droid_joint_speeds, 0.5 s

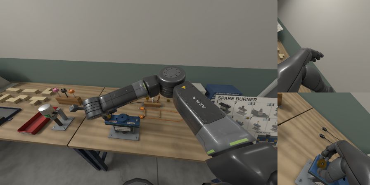R joints 97 3 -104 97 60 -89 114, 454 63 973, 1 1 -100, 96 -28 0, 21, tips 15 28 124, 24 64 126, 6 64 124, -10 43 56, -22 41 51. L joints 24 119 34 141 -114 51 -20, 333 186 1447, 71 -70 -8, -70 -68 -19, 96, tips 15 12 123, 21 -106 124, 4 -106 125, -13 -107 122, -28 -104 102. Torso joints 327. Base. Head -15 38. Camera 83 -21 1431, 75 -21 -63, -26 -97 1

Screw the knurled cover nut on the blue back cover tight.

[-0.14, -0.02, 0.15, -0.06, -0.09, -0.22, 0.06, 0.73, -0.007, -0.039, 0.010, 0.003, 0.022, 0.004, 0.000, 0.021, 0.006, 0.000, 0.000, 0.000, 0.000, 0.000, 0.000, 0.00, 0.02, 0.01, -0.01, 0.01, 0.00, 0.01, 0.00, 0.000, 0.000, 0.000, 0.000, 0.000, 0.000, 0.000, 0.000, 0.000, 0.000, 0.000, 0.000, 0.000, 0.000, 0.000, -0.002, 0.000, 0.000, 0.000, 0.00, 0.00]
